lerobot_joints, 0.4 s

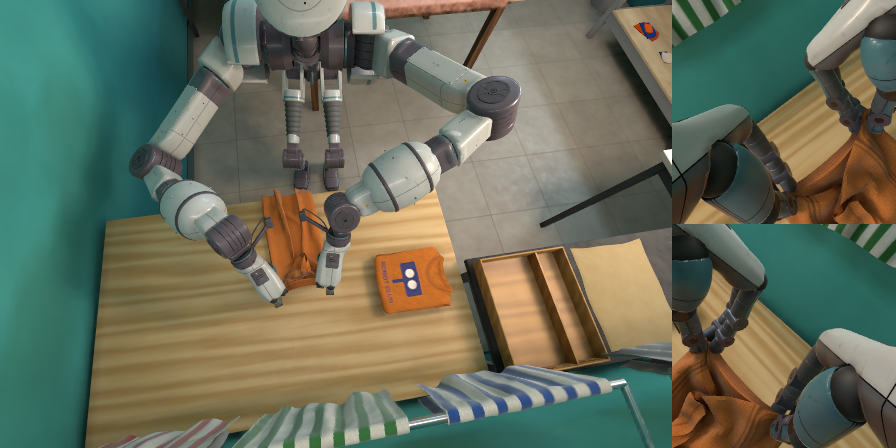R joints 106 37 -56 97 62 -72 23, 864 -83 901, 5 9 -99, 87 49 9, 0, tips 21 45 154, 30 64 155, 6 64 155. L joints 150 35 -116 105 63 -55 79, 837 50 902, 9 -7 -99, -99 8 -10, 0, tips 21 -45 154, 29 -66 155, 6 -64 155. Torso joints 267. Base. Camera 984 54 1814, -33 4 -94, 2 100 3
{"right_j1.pos": 105.9, "right_j2.pos": 37.5, "right_j3.pos": -55.7, "right_j4.pos": 97.1, "right_j5.pos": 62.4, "right_j6.pos": -72.2, "right_j7.pos": 22.6, "right_grip.pos": 0, "right_thumb_x.pos": 20.9, "right_thumb_y.pos": 45.0, "right_thumb_z.pos": 153.8, "right_index_x.pos": 29.6, "right_index_y.pos": 64.3, "right_index_z.pos": 155.4, "right_middle_x.pos": 5.7, "right_middle_y.pos": 63.7, "right_middle_z.pos": 154.6, "left_j1.pos": 150.4, "left_j2.pos": 35.4, "left_j3.pos": -116.1, "left_j4.pos": 105.5, "left_j5.pos": 63.1, "left_j6.pos": -54.8, "left_j7.pos": 79.4, "left_grip.pos": 0, "left_thumb_x.pos": 21.0, "left_thumb_y.pos": -44.9, "left_thumb_z.pos": 153.8, "left_index_x.pos": 29.2, "left_index_y.pos": -65.6, "left_index_z.pos": 155.2, "left_middle_x.pos": 5.6, "left_middle_y.pos": -64.1, "left_middle_z.pos": 155.2, "t1.pos": 266.5, "forward.pos": 0.0, "left.pos": 0.0, "turn_left.pos": 0.0}

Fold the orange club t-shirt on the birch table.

{"right_j1.pos": 104.5, "right_j2.pos": 41.4, "right_j3.pos": -54.0, "right_j4.pos": 105.3, "right_j5.pos": 59.6, "right_j6.pos": -71.3, "right_j7.pos": 27.1, "right_grip.pos": 0, "right_thumb_x.pos": 23.0, "right_thumb_y.pos": 64.8, "right_thumb_z.pos": 147.1, "right_index_x.pos": 28.9, "right_index_y.pos": 50.9, "right_index_z.pos": 149.5, "right_middle_x.pos": 6.2, "right_middle_y.pos": 58.4, "right_middle_z.pos": 152.1, "left_j1.pos": 150.2, "left_j2.pos": 37.7, "left_j3.pos": -112.8, "left_j4.pos": 112.5, "left_j5.pos": 56.6, "left_j6.pos": -60.0, "left_j7.pos": 83.4, "left_grip.pos": 0, "left_thumb_x.pos": 23.3, "left_thumb_y.pos": -64.2, "left_thumb_z.pos": 146.8, "left_index_x.pos": 28.8, "left_index_y.pos": -52.6, "left_index_z.pos": 150.2, "left_middle_x.pos": 6.2, "left_middle_y.pos": -56.8, "left_middle_z.pos": 151.6, "t1.pos": 266.7, "forward.pos": 0.0, "left.pos": 0.1, "turn_left.pos": 0.0}
